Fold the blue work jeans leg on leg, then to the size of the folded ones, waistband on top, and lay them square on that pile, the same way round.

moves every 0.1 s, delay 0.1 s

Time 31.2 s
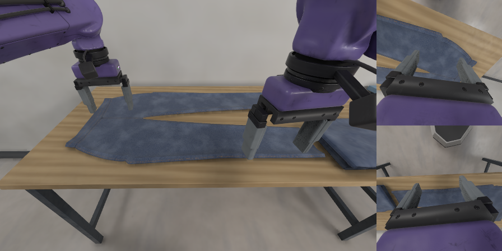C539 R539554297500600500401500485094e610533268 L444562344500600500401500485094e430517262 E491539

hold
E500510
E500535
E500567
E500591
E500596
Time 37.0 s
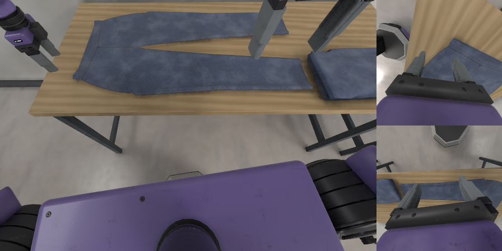C566 R539545303500600500401500485094e610524275 L380603354500600500481500598066e388537272 E491566

L497501500500502500500
hold
hold
L500500500
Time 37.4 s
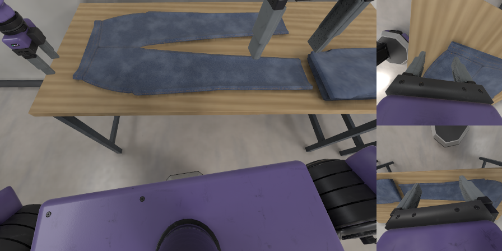C566 R539545303500600500401500485094e610524275 L378604354500600500484500599066e388538272 E491566

R500501502
R500502508502501500500
R501505518504503500500
R502508530507505500500
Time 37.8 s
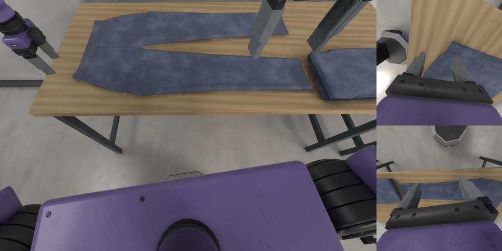C566 R539546306500600502401500486094e610524275 L378604354500600500484500599066e388538272 E491566

R504512541510507499500
R506515553513508499500
R508517563516510499500
R511520572518511498500
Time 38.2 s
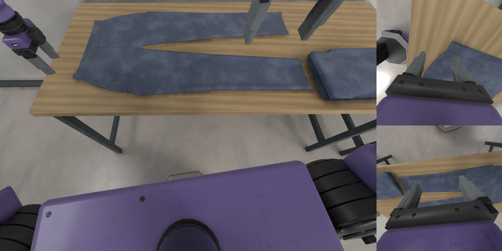C566 R540549319501599512400502493094e610525277 L378604354500600500484500599066e388538272 E491566

R515523581521511497500
R519525587523511496500
R523526592526510496500
R525525594528508495500
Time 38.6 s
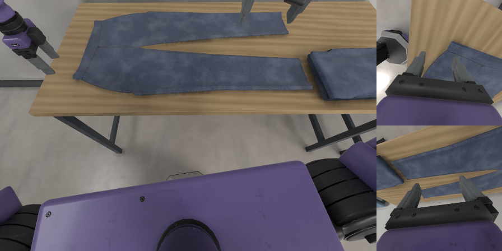C566 R545557346508594534400506507094e609527282 L378604354500600500484500599066e388538272 E491566

R525521595531506495500e498513516
R523514593533502494500e496511515
R518505589534498494500e496510514
R511496584534493494500e496510513
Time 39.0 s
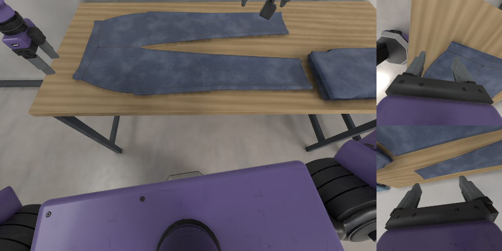C566 R553564378516576563402507516094e607531288 L378604354500600500484500599066e388537271 E491566

R504490578534488493500e495510513
R497487570533483492500e495509512
R489489562531479491500e495510512
R481495552527474490500e495510512
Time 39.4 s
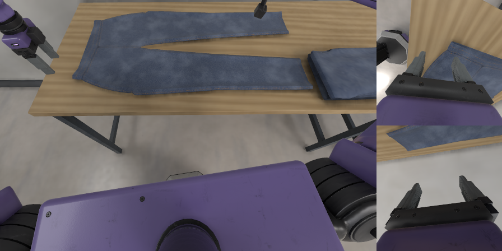C566 R554561405510546588401511506094e605534293 L378603354500600500484500599066e388537271 E491566

R474505542522471489500e494511513
R468517531517467487500e494511513
R465530520511465485500e494512513
R464541508506463483500e494511512
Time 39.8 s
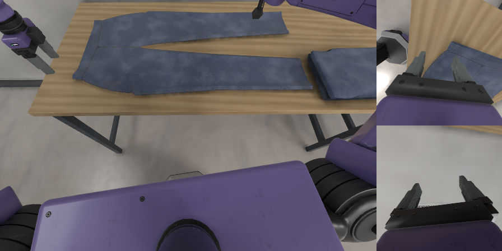C566 R545563419483523596406526478094e602537298 L378603354500600500484500599066e388537272 E491566

R466546498501463481500e493510511
R470546490497463480500
R476541484493465479500
R483537480490467478500e490501508
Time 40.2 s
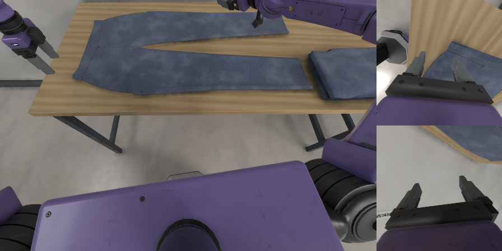C566 R533580418447531579436546439094e599541303 L378603354500600500484500599066e388537271 E491566

R492534477488470477500e490499507
R504535476486474475500e491501507
R515536475485478474500e489498506
R526535475484481473500e489497505
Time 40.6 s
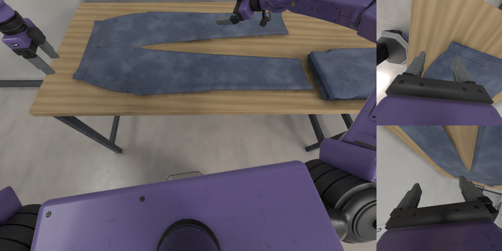C566 R533592411438558553473548416094e596541305 L378604354500600500484500599066e388537272 E491566

R534532475483485472500e489497505
R542528477483488471500e490499506
R547524478483491471500e490499505
R551519480484493471500e490499505
